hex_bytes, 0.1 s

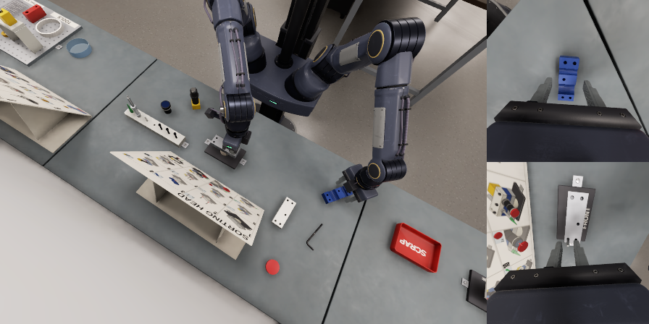R 29 692 345, 0 100 0, 34 1 94, 22. L 433 746 214, 0 100 0, 33 0 -94, 62. Base. Camera 1648, 8 92 39, 100 -9 0

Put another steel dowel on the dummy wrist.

8A380A7AB7FF80282CC5F800800800800800800702800800800
